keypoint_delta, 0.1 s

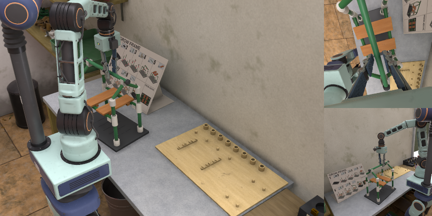R -236 836 1533, 1 100 0, 71 0 71, 30. Base. Camera 2012, -1 56 83, 100 1 0

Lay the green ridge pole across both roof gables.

R499484499499500500499500500 B500500500
